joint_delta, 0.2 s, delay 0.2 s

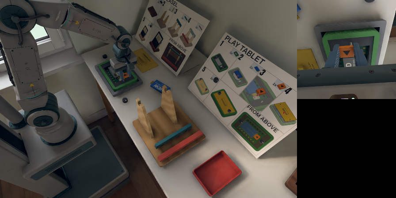R joints 12 9 12 123 2 48 -87, 439 13 823, 0 7 -100, -100 7 1, 29. Torso joints 333. Camera 173 -568 1473, 34 49 -80, 81 -58 -2

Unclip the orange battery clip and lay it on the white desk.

R544563457469448471447472
